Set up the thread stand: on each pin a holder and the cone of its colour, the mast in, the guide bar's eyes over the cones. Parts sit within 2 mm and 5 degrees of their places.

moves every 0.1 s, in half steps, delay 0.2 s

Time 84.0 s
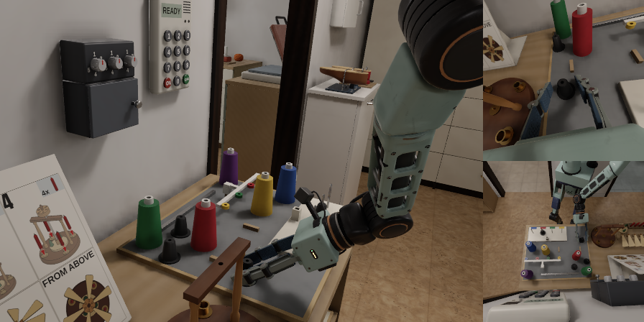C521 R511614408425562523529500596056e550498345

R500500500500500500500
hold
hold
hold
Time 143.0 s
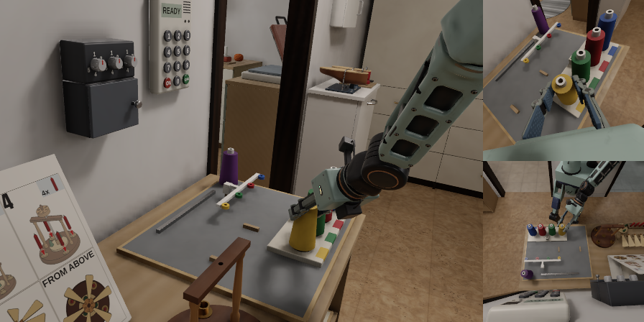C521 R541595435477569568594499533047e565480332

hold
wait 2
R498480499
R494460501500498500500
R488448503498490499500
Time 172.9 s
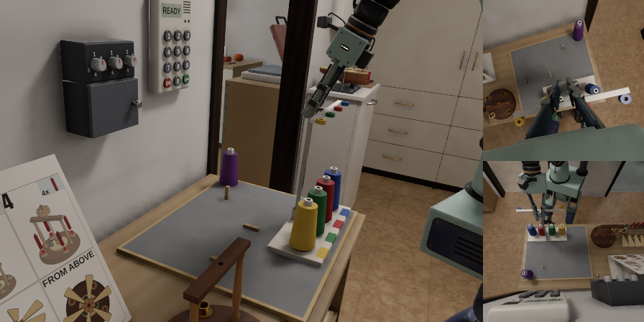C521 R542546469464592517542499591017e564464371

hold
hold
hold
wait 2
R500496500
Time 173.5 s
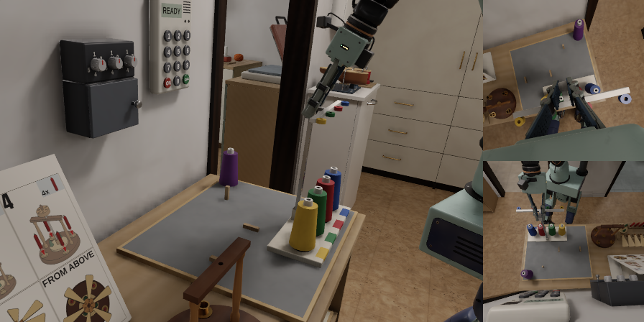C521 R542546469465592516542500591017e564464371

R502494501
R502492507
R507492513
R509494515
R506496512
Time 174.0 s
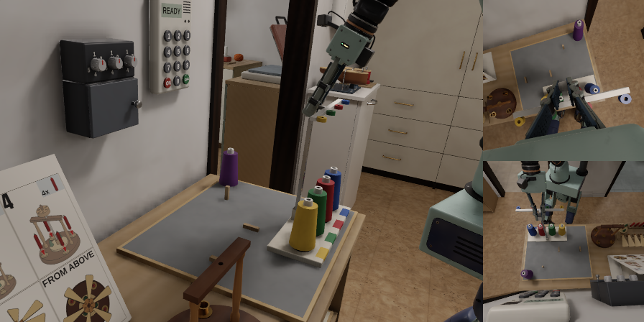C521 R542545469465592517542500591017e564463372

R502498507501500498500
hold
R500500500
hold
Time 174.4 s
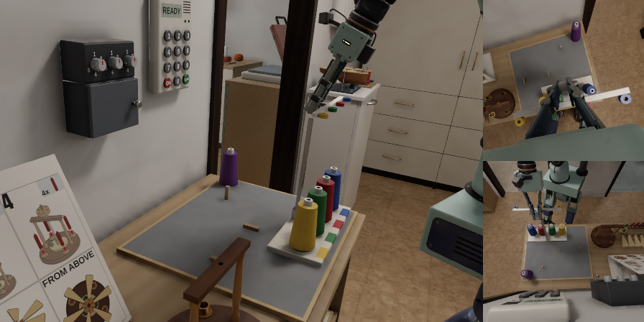C521 R544544472465592517542500591017e564462374

hold
R498502490500500503500
R495504481500498503500
R495506481
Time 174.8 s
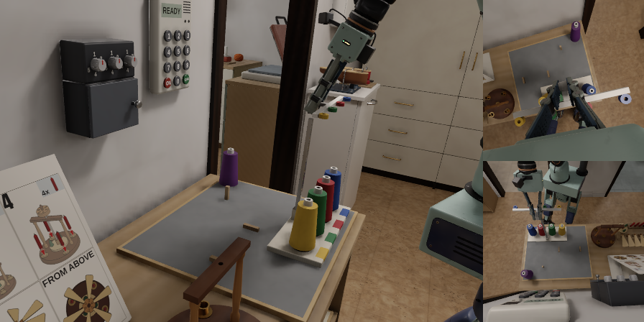C521 R543544471465592517542500591017e565462373

R496508486
R498506493
hold
hold
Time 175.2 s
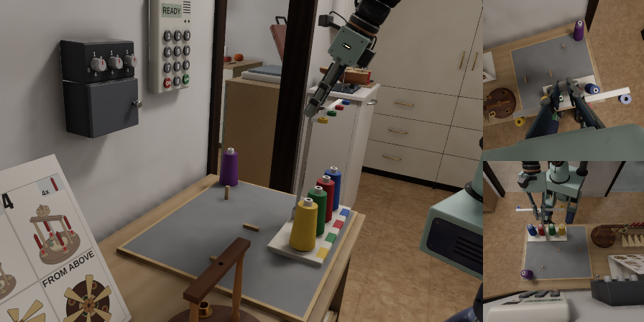C521 R543546468464592517541499591017e565463371

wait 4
R500502500
R500508500
R501512498
R501512498
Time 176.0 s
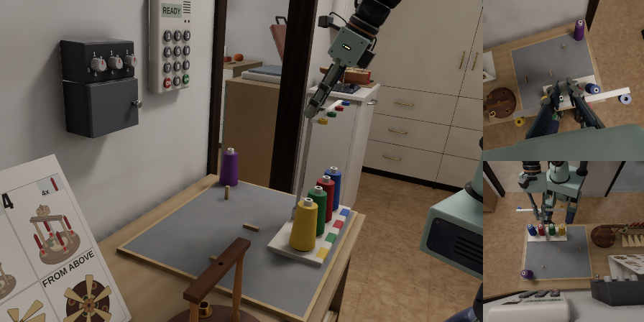C521 R543546468464592517541500591017e565463370

R500512500
R497514500500502500500
R497516500
R498518499
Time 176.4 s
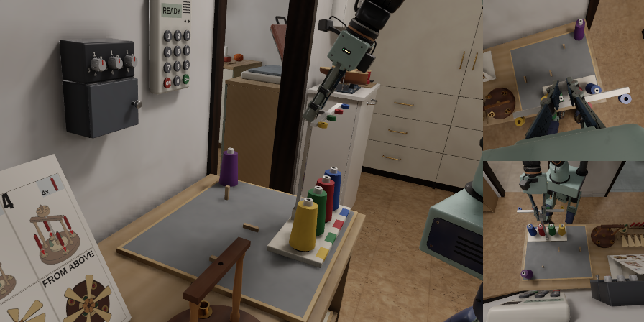C521 R543548468464592517542500591017e565463371

R498520499
R498520499
R498520499
R498520499
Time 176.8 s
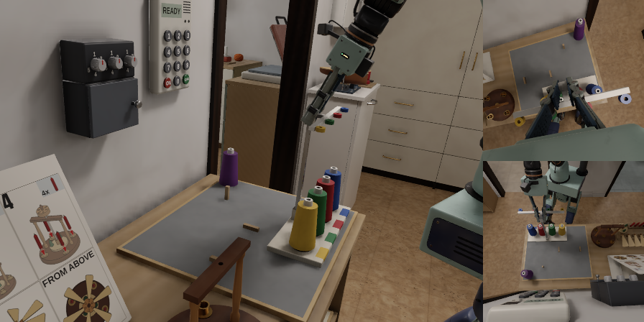C521 R542550468463591518542500591017e564463371

R500520500
R499500502500500500500
R498500499498500499500
hold
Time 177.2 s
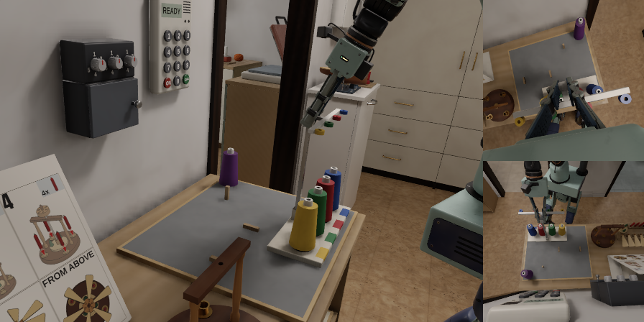C521 R542551468463591517542500591017e564463371

hold
hold
hold
R502502501500500500540
R500502500500500500540
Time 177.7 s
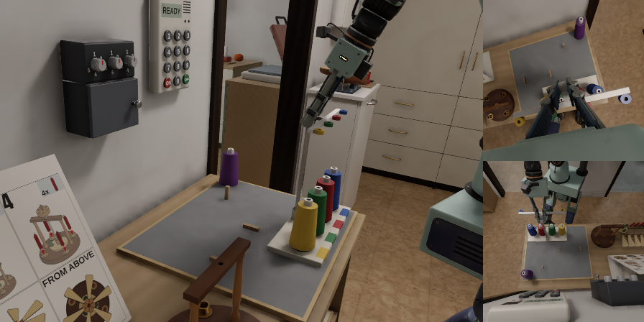C521 R542551468464592517542500591017e564463371

R500500500500500500540
hold
hold
hold
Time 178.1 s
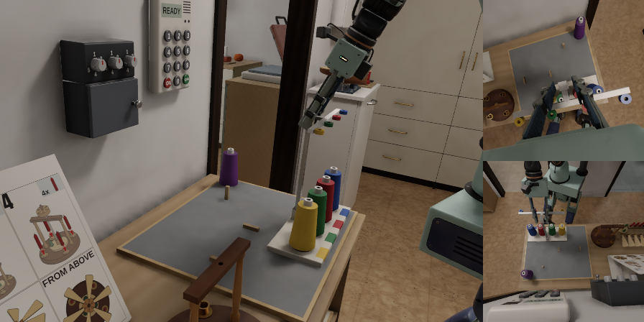C521 R542551468464592517542500591048e564463371

hold
R504486498
R511466496
R509440495
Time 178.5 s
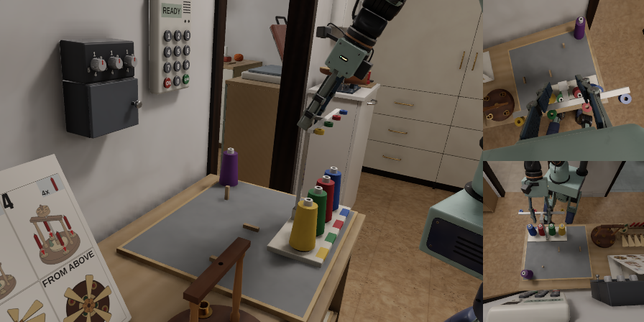C521 R542550468464592517542500591059e565463371

R500422497
R492428504498500499500
R487450507
R489476507
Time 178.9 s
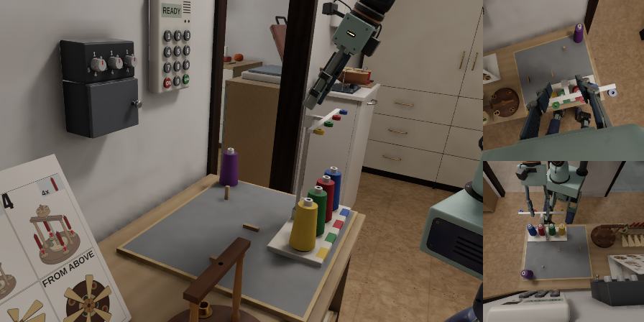C521 R543536467464592517542500591059e568462368

R493492502500500500500
R497498500
hold
hold
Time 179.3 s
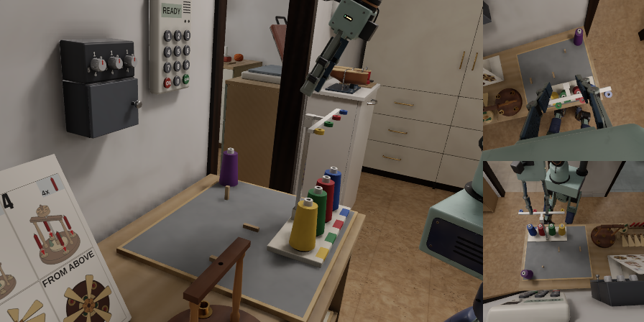C521 R541532468464592517542500591059e568462369

hold
hold
hold
hold
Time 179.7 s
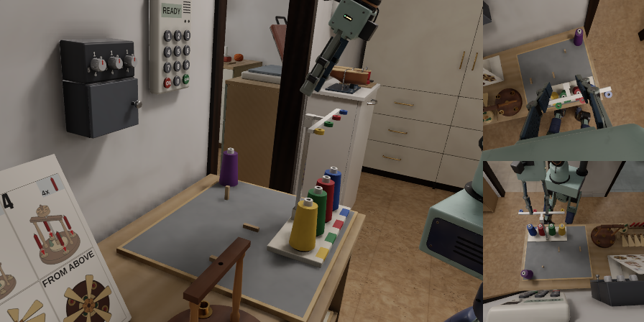C521 R541532468464592517542500591059e568462369

hold
hold
hold
hold
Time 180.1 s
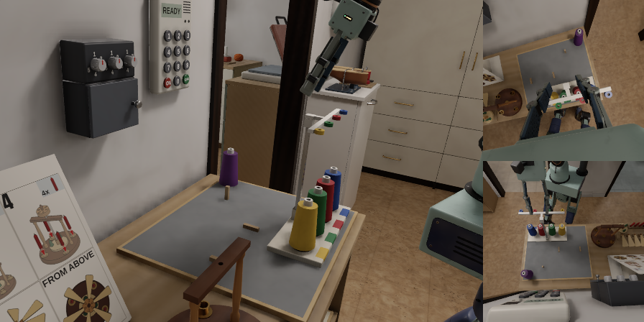C521 R541532468464592517542500591059e568462369

done
